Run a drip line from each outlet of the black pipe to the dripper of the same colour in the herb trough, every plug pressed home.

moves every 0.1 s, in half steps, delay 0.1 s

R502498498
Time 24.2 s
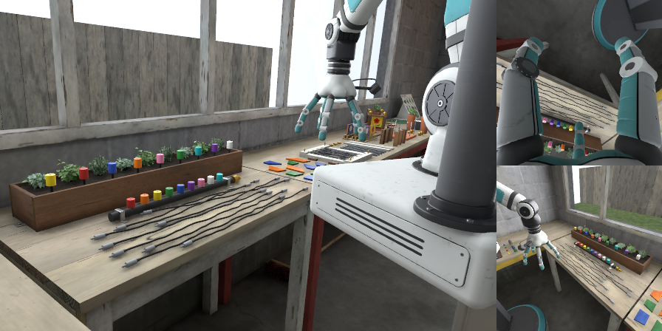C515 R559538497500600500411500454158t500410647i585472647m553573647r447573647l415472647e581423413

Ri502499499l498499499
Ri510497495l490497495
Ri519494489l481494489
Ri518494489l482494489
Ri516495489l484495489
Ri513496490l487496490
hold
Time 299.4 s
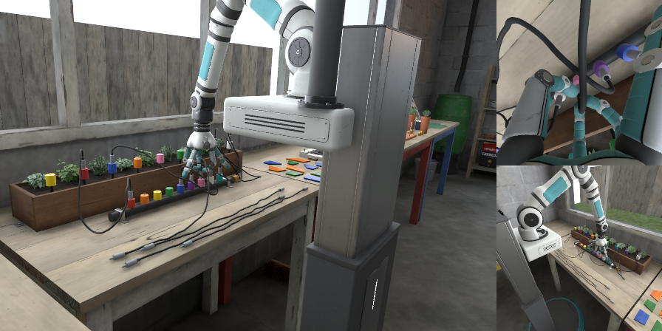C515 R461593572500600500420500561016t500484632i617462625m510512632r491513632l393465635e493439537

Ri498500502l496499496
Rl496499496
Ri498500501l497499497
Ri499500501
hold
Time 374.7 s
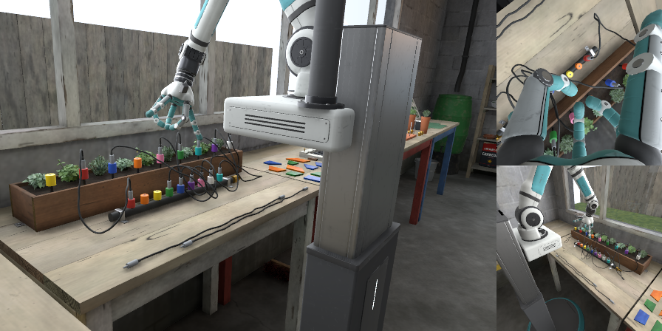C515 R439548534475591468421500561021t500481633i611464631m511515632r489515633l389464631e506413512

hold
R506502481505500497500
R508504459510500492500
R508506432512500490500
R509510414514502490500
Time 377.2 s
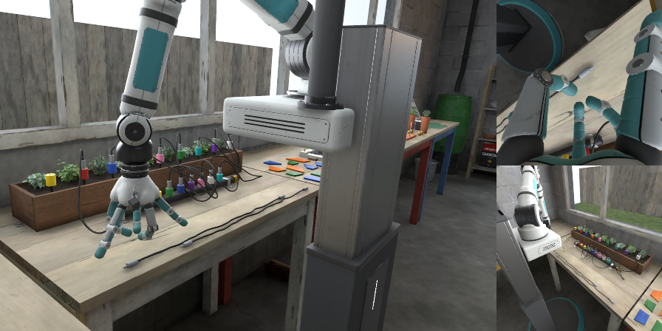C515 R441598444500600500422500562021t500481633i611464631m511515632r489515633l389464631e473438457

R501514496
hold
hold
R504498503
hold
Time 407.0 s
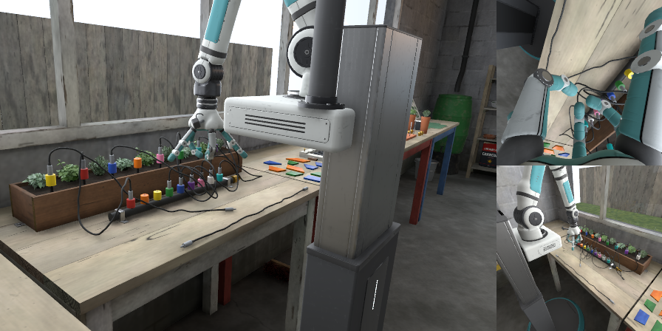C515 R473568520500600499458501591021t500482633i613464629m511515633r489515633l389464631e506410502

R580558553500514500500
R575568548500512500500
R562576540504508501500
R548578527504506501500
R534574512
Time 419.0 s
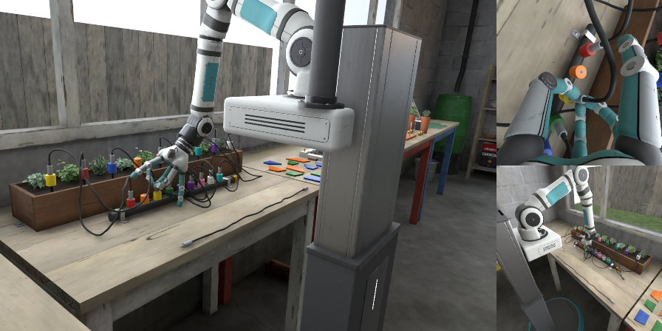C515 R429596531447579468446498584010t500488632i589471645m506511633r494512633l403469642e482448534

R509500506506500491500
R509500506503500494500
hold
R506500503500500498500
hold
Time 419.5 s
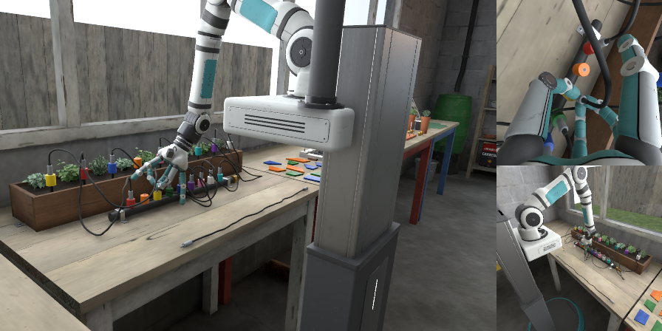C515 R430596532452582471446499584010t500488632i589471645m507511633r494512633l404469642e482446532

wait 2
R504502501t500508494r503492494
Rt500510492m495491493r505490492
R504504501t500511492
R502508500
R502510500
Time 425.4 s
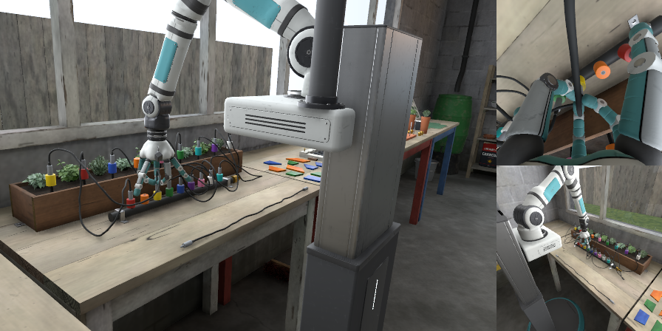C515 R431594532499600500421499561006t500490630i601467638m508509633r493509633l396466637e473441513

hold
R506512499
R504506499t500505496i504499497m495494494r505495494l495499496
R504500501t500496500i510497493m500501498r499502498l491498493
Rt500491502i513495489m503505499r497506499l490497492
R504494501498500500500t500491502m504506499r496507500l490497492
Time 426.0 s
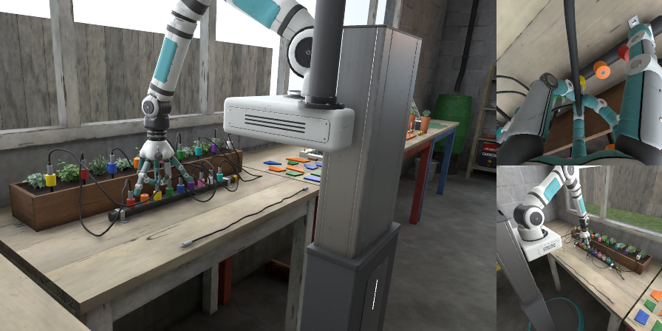C515 R431594532500600500421500561006t500490630i603467638m507509633r493508632l396466636e474441513

R504480503493500503500t500491504m505507501r496508502l492498493
R503466507488500508500t500497501m504506501l493498493
R503452507481500515500m503504501r498505501
R501438506474500520500t500501500m500501501r500501501l496499496
R498422502471498523500m499499501r501499500l498500498
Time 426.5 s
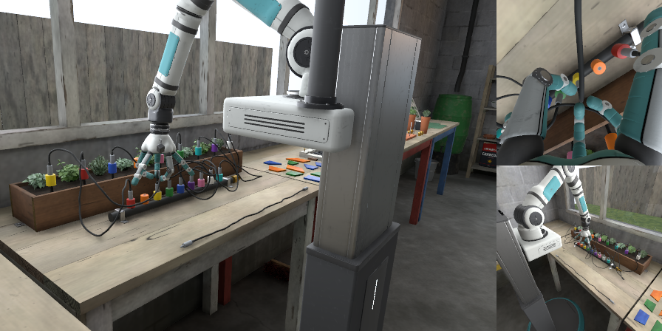C515 R431588533494599491421501561025t500480633i612463629m512517632r488517633l386462627e478436515

R495410493471498523500t500501500m498498500r501498500
R499404484472500521500l500501501
R503404474474500520500l501501501
R508408465481500515500r500499500l502501502
R511414463488500508500l502501502
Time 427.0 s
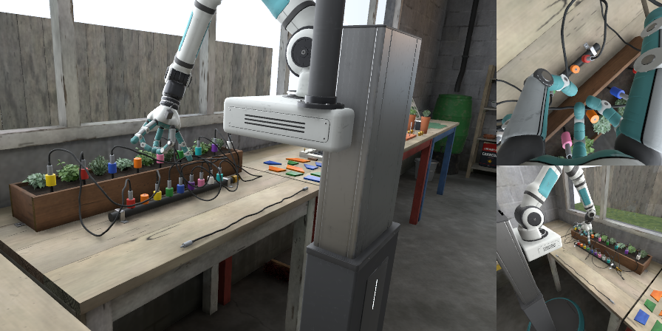C515 R430565529475591467421500561022t500481633i613463629m511515633r489516633l384463626e492423516

R508426467493498503500l501500500
R507446475
R506474487
R503492496l498499498
Rl498499498
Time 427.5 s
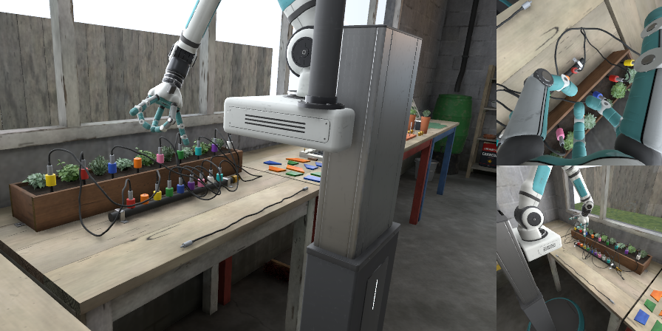C515 R431548522472588462421500561021t500481633i613463629m511515633r489515633l391465633e502414509

hold
R504498501l496499496
hold
R506498501
hold
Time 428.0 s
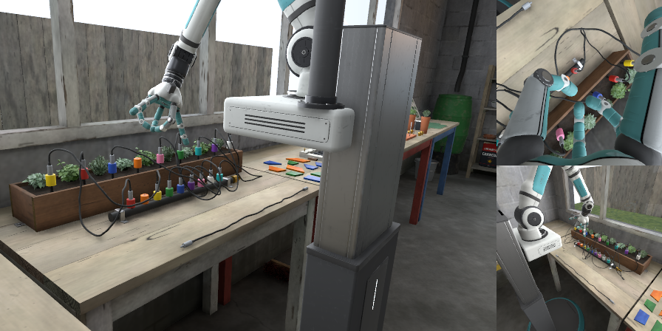C515 R431548522472588462420501561021t500481633i613463629m511515633r489515633l391465633e502414509

hold
R511500484507502495500
R523504465514502490500
R533508443519500487500
R542514428519502487500
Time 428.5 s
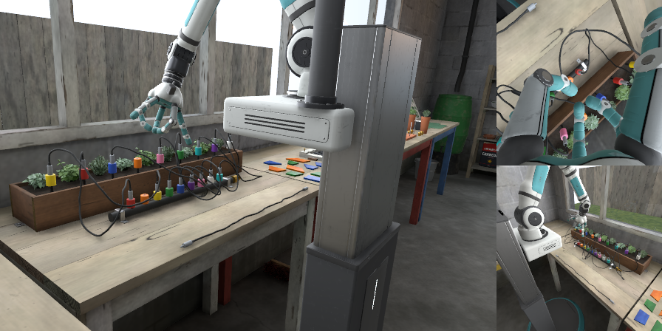C515 R434549517476592468421501561021t500481633i613463629m511515633r489515633l391465633e503412506

R547518419517502487500
R550524416517502487500
R550532418517500487500
R551542422517500487500
R549552430517502487500
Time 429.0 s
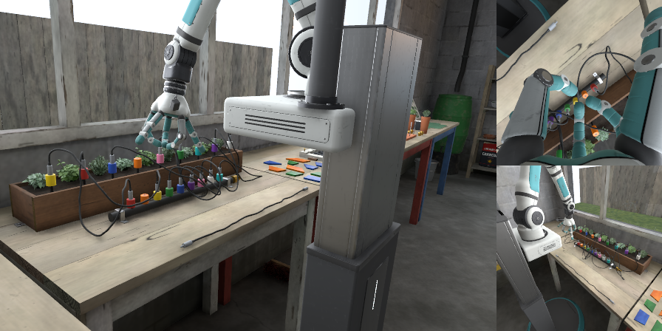C515 R446557496487598485422500562021t500481633i613463629m511515633r489515633l391465633e506408493

R546564435517502487500
R541574442517502487500
R540578450515502486500
R538582456
R539584462503502496500
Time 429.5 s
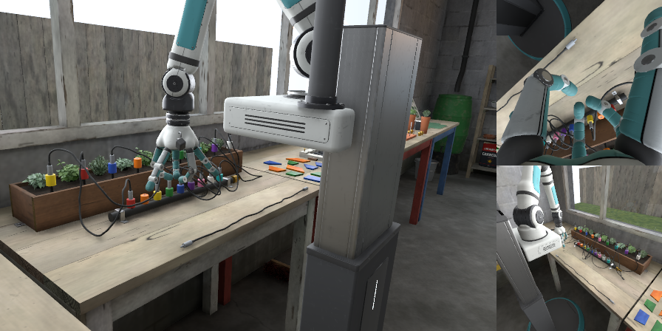C515 R458576480499600500422500563021t500481633i613463629m511515633r489515633l391465633e492415482

R536580468501500496500
R531572473499500496500
R526562480500500500500
R521552486499500506500
R518538489
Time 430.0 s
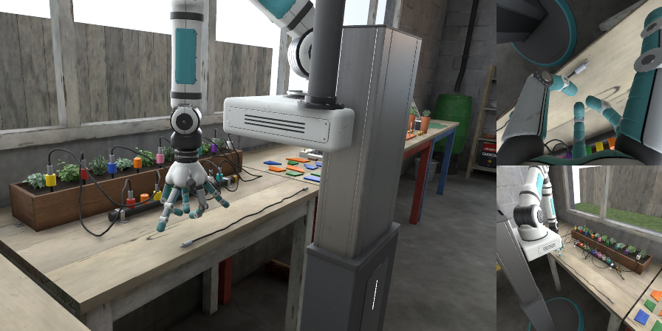C515 R466596473501600500422501563021t500481633i613463629m511515633r489515633l391465633e475430475

R514526492
R507514495
hold
hold
hold
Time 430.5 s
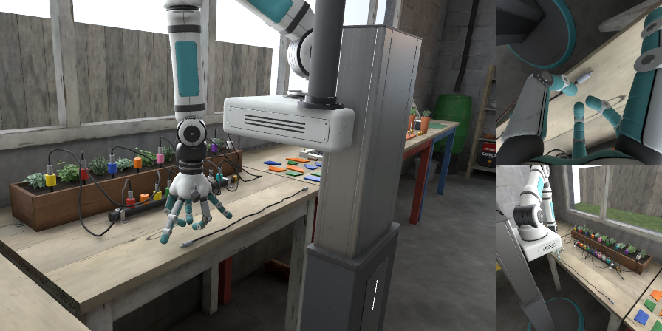C515 R468601471500600500423500563021t500481633i613463629m511515633r489515633l391465633e470437472

hold
hold
R500498502
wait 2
R502500500
hold
R502502500
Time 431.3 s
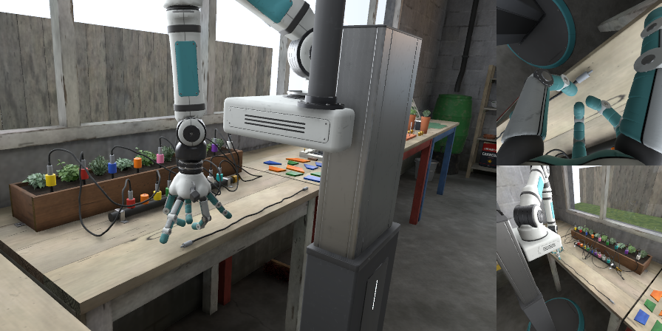C515 R467601471500600500423500563021t500481633i613463629m511515633r489515633l391465633e470437472

R501512496500498500500
R499524492500496500500
R498534489500496500500
R497538491500496500500
R499534494500496500500
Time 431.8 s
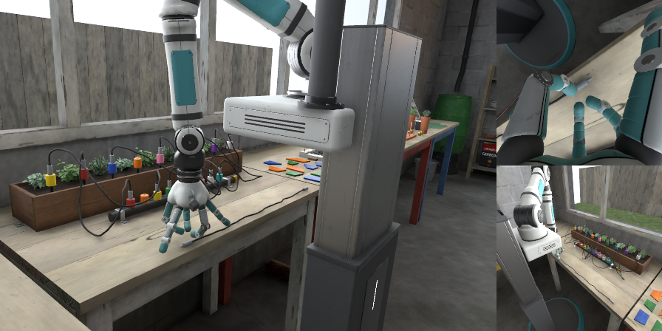C515 R467607470500600500421500561021t500481633i613463629m511515633r489515633l391465633e467442470

R501528496500496502500
R500522498
R502516500
R502508500500500500500
hold
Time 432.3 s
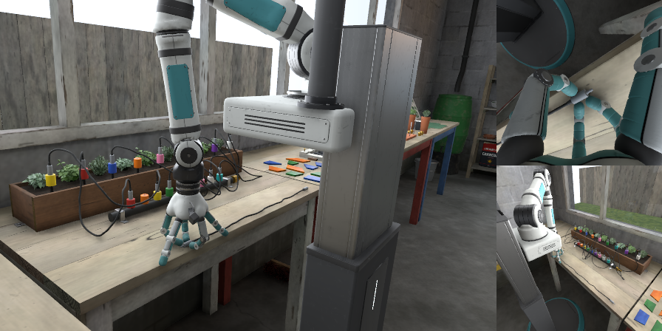C515 R466614469500600500420500560021t500481633i613463629m511515633r489515633l391465633e463449469

R502498500
hold
Rt500502500m499498500r501499500
Rt500505500m497496500r503496500
hold
Rt500505500m497496500r503496500
Rt500501500m497496500r503496500
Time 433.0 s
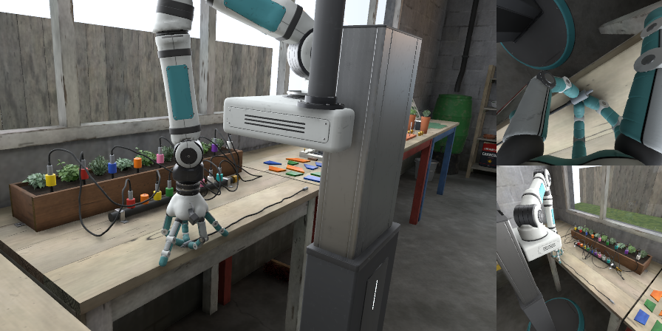C515 R466614469500600500420500560014t500486633i613463629m509512633r491512633l391465633e463449469

Rt500502498i500500501m499498498r501498498l497499497
Rt500505496i497501503m498496496r503496496l499500499
Rt500509493i494502505m496494494r504494494l502501502
Rt500509493i494502505l505501504
Rt500509494i494502505m496494495r504494495l506501504
Ri494502505l506501504
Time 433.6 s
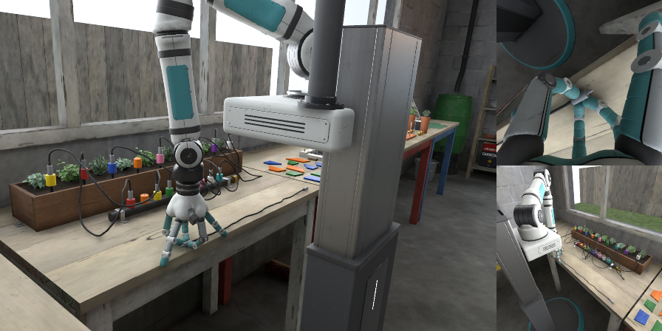C515 R466614469500600500420500560010t500487632i608465633m507511632r492511632l393466635e463449469

Ri494502505m497493495l505502504
R502494500i494502504r504493495l506502504
R502480502i494502504l506502504
R500466502i494502504l502501501
R497446506i494502504r503493495l502501501
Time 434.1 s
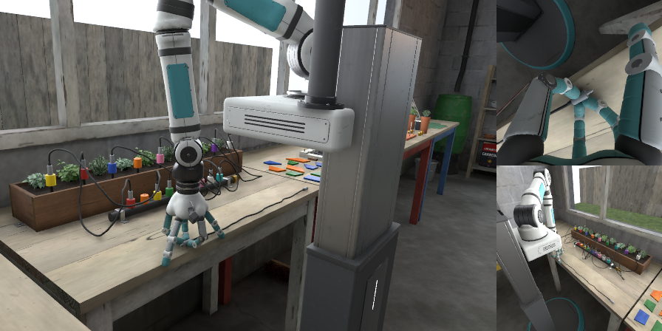C515 R466612469500600500420500560010t500487632i600467639m507511632r493511632l402468641e463448469

R492430509i493502504l502501501
R485416516500498500500i495502502l503501502
R478408520500494500500l504501502
R472406531500492500500i497501501
R466410541500492500500
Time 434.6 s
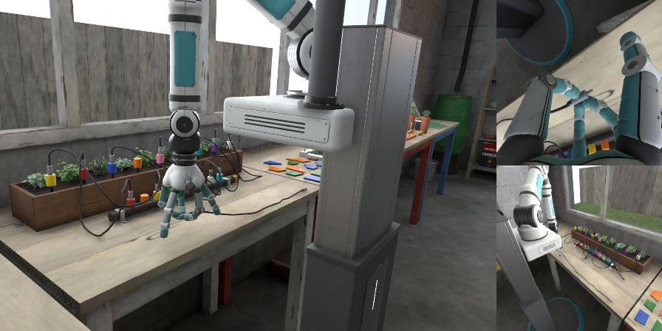C515 R462593472499600500419499558010t500487632i591470644m507511632r492511632l406469643e476430474

R458418551500492500500
R453424557500492498500l502501501
R452430560500492498500
R450432562502492500500
R449436566502492500500
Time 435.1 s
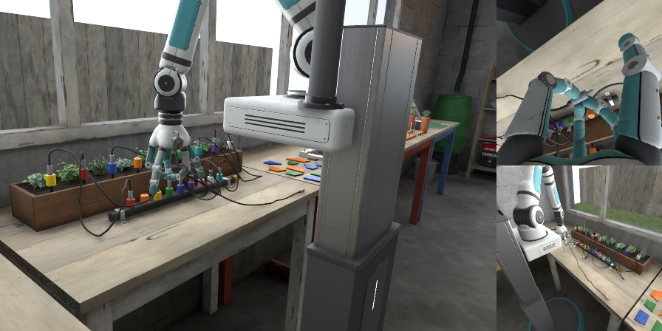C515 R451572485500600499414500552010t500487632i590471645m507511632r492511632l409470645e491416484

R449442568502492500500
R448450574500492500500
R445460577500490500500
R444470583500492500500
R446478586502492500500
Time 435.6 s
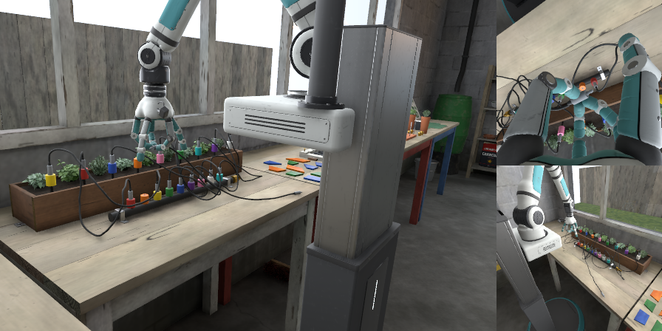C515 R436558504500600499410500545010t500487632i590471645m507511632r492511632l410471645e496413492

R446484586502492500500
R446488586502492500500
R443494587502492500500
R444500585502492502500
R445516577500492502500
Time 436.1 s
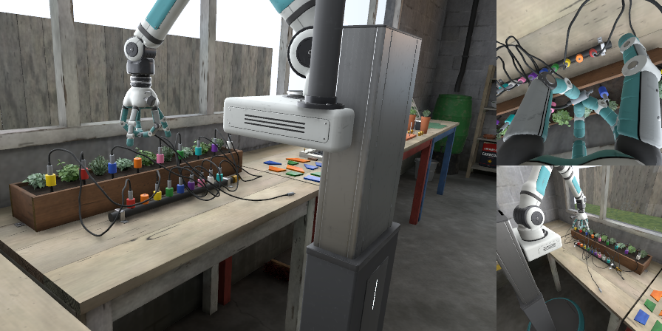C515 R420554527500600500407500538010t500487632i590471645m507511632r492511632l410471645e489420502

R449534568500492500500
R463558546502492500500
R480572523502492502500
R495570507
R502558502
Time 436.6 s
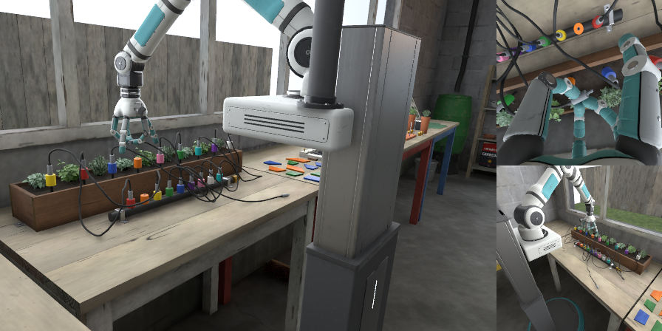C515 R408566542500600500405500531010t500487632i590471645m507511632r492511632l410471645e477434511

R504544501
R502532500m496493495r505493495l501500500
R502516500
hold
hold
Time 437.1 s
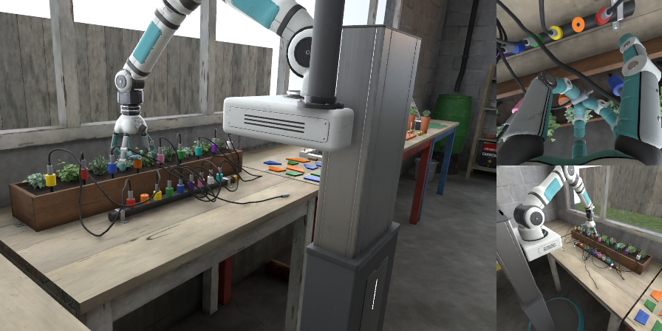C515 R408577543500600500405500530010t500487632i590471645m507511632r493511632l410471645e473441513

hold
hold
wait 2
R502506498
R502516498t500507494m496494495r504494495
R504518501t500507495m497494496
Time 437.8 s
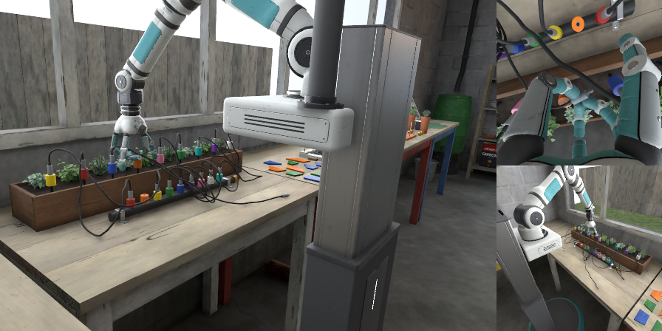C515 R408578543500600500405500530010t500487632i590471645m507511632r493511632l411471645e473441513

R504516503r503495496
R505516505m497495496
R505514505t500506496
R505510507
R503504507500500500500
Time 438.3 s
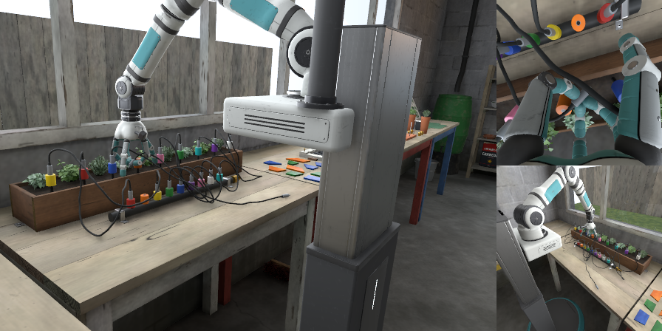C515 R408582543500600500405500530010t500487632i590471645m507512632r494511631l411471645e471444514

R502482500
R501458494
R503430492507500497500t500505497m498495497r502497498l501500500
R510414490513500494500t500504498i499501501m499496498
R514408480519500493500m499496497r501497498
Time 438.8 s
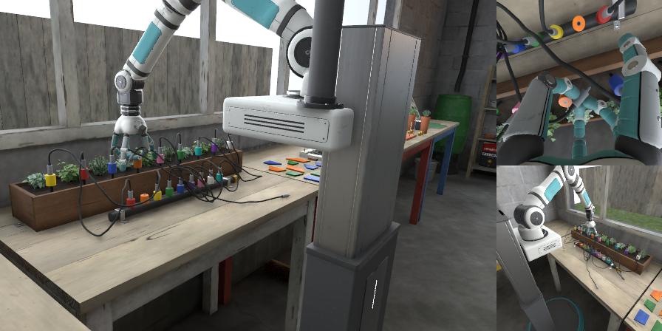C515 R408575543501600502405500530009t500487632i590471645m507511632r493510632l411471645e474440512

R525416466522500492500t500505497m498495497
R542450447524500492500t500506496m498495496r502496497
R559492431524500492500
R561528432524500492500m498494496
R553550445524500492500m498495497
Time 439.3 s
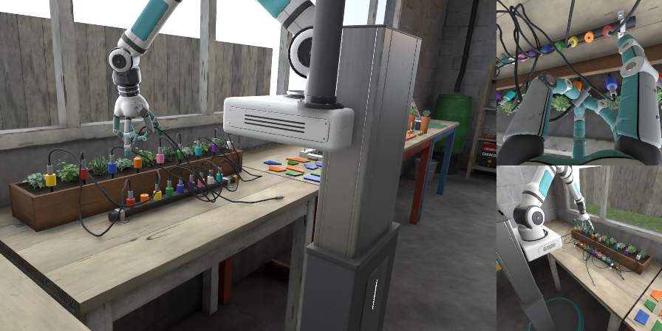C515 R417560532507597522405500530010t500487632i589471645m507512632r493510632l412471645e481426499

R532572467524500492500t500504497r502497498
R514586490524500490500m499496497
R506586501524500492500
R504574503523500494500
R504560501523500494500
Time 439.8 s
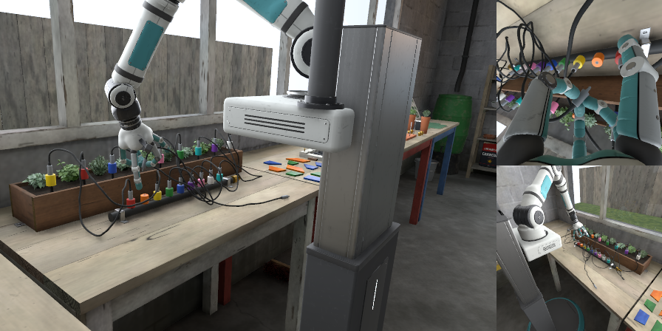C515 R424579525514589543405501530010t500487632i589471645m507512632r493511632l412471645e470437491

R502548500523500494500t500505497m498495497r502496497
R502536500521500494500
R502526500515500495500
R504514501508500499500
hold
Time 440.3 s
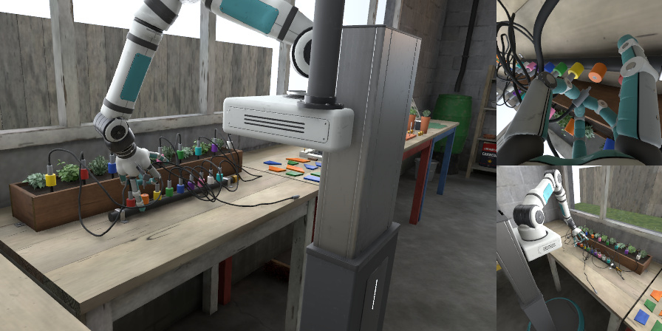C515 R424591526519578559405500530010t500487632i589471645m507512632r493511632l411471645e461452486

R504498501500500500500
hold
hold
R502504500502500502500
R502508502
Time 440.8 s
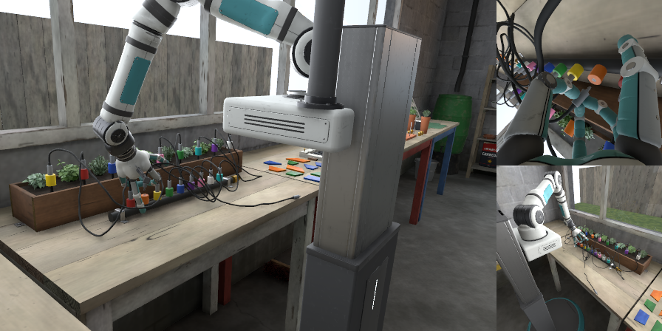C515 R424592526519578560405500530010t500487632i589471645m507512632r493511632l411471645e460453486

R502512502504500503500
R504512503
R504512501
R504508501
R504508501
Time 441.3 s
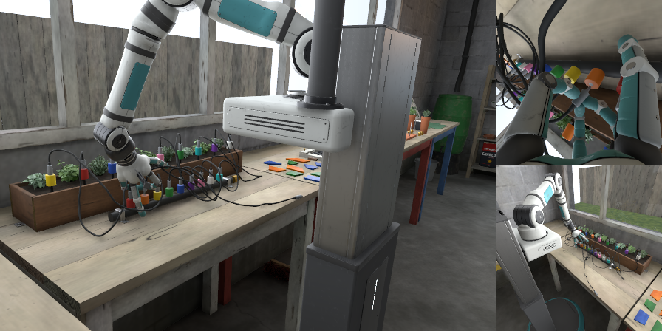C515 R424595526518577562405498530010t500487632i589471645m507512632r493511632l411471645e459456486

R504506501
R500504498498500502500
R501502496493500503500
R501500496491500503500t500506496m498494496r503495496
R499500494491500503500
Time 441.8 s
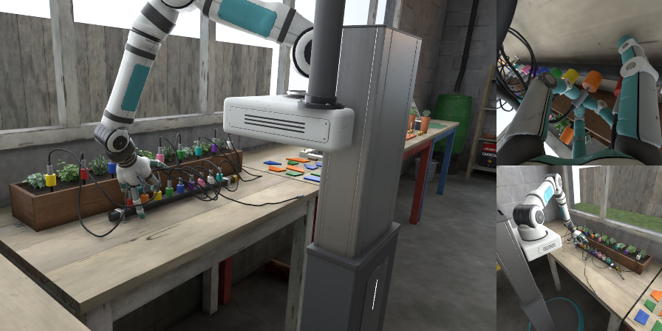C515 R424596526517578560405498530010t500487632i589471645m506511632r493510632l411471645e459456486

R499500494491500503500m498494496
R499500494491500504500
R501500494
hold
hold
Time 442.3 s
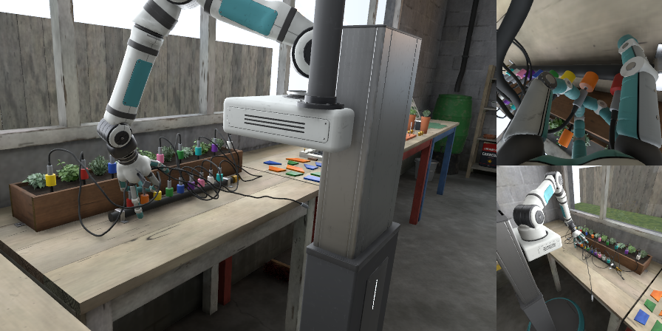C515 R424596525516582555405498530009t500488632i589471645m506512632r493510631l411471645e460454487

hold
hold
hold
hold
hold
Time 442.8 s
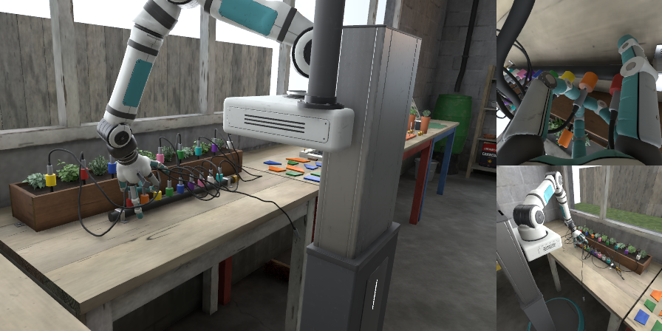C515 R424596524516582555405498530009t500488632i589471645m506512632r493509631l411471645e460454487

hold
hold
hold
hold
hold
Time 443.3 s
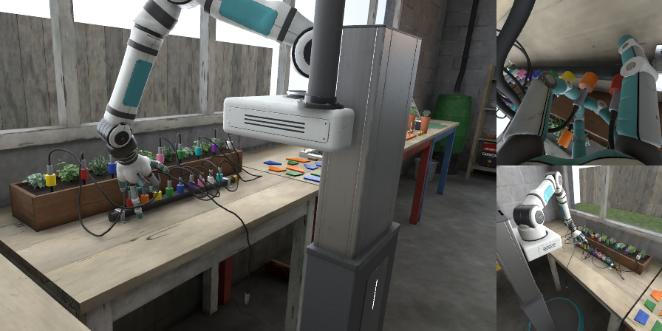C515 R424596524516582555405498530009t500488632i589471645m506512632r493509631l411471645e460454487

hold
hold
hold
hold
hold
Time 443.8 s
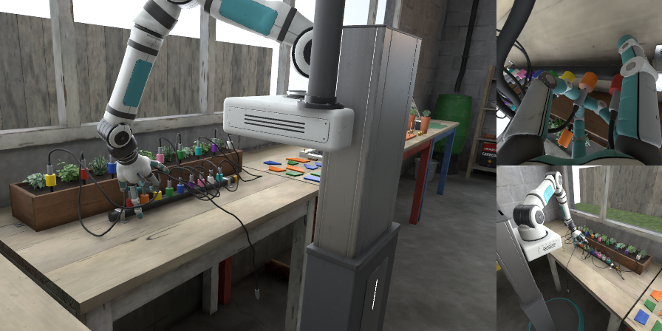C515 R424596524515582555405498530009t500488632i589471645m506512632r493509631l411471645e460454487

hold
hold
hold
hold
R502502500t500507495m498493495
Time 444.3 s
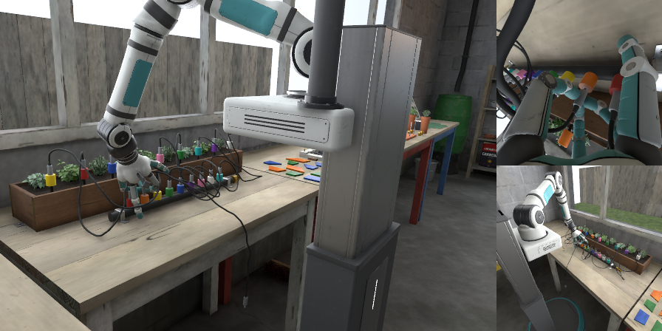C515 R424596524515582555405498530009t500488632i589471645m506512632r493509631l411471645e460454487

R502504500t500508495m497492495r504495496
R502506500
R502508500
hold
hold
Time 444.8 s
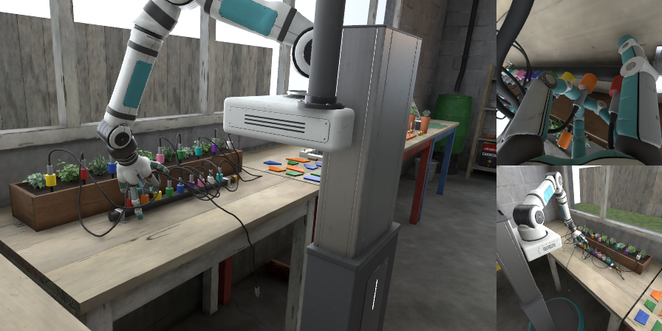C515 R424597524515582555405498530008t500488632i589471645m505512632r493509631l411471645e459454487

hold
hold
hold
hold
hold
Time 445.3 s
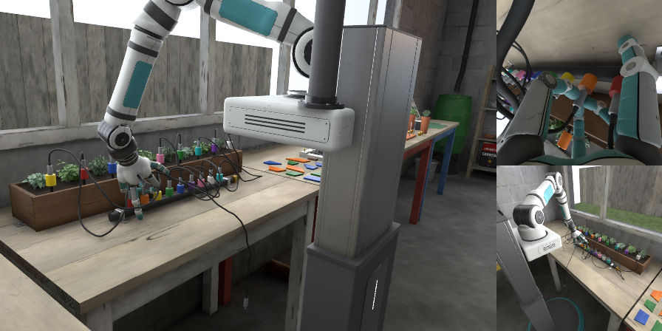C515 R424597524515582555405498530008t500488632i589471645m505512632r493509631l411471645e459454487

hold
hold
hold
R502502500498502500500
R502500500493512503500t500507495i503499498m498493495r503497496l497499499
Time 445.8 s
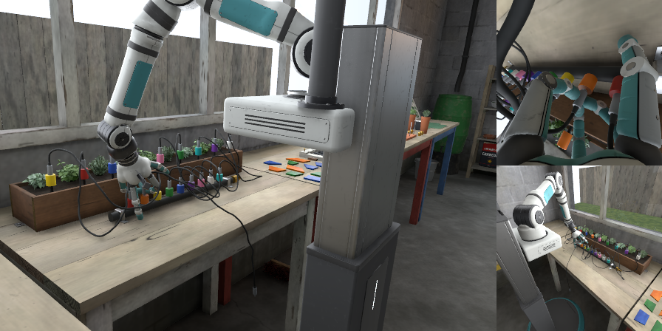C515 R424597524515582555405498530008t500488632i589471645m505512632r493509631l411471645e459454487

R500498500487520506500t500502498i513496493m501496498r501500499l487496493
R500494500482526507500t500497500i513495492m503500500r498503501l481494489
R500490500480526509500t500496501i517494489m504501500r498504502l483495489
R502488500480526511500i512496491m504501500l487496490
R504486501480526511500t500498500i512496490
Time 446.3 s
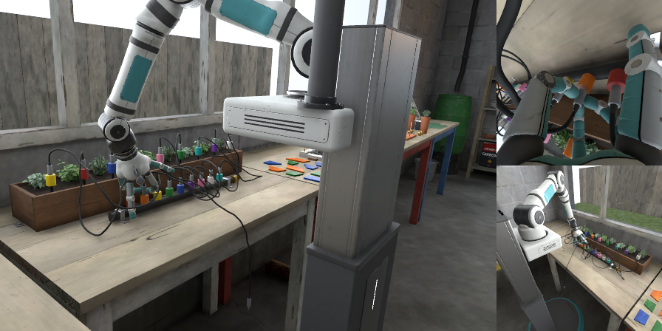C515 R424597524520589541411498546012t500485632i602467638m508512632r492510632l394465635e461452492

R504486501477522514500i508497492m501501500
R502486500475516516500t500500499i507498493
R504488501472508517500t500501500i507498493l496499496
R504488499472502519500i506498493
R504486499470500521500
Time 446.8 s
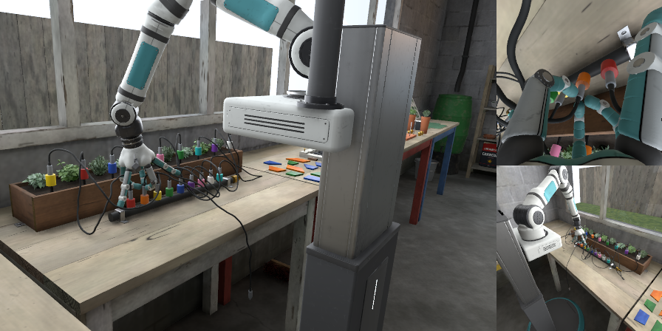C515 R424594523513597518421500561016t500483632i613463629m510513632r491512632l390464632e466445500

R502488500472500521500i503499497l497499498
R502492502483500515500i501500499
R504496501493500505500i500501500l497499497
Ri498501502
Ri497501502
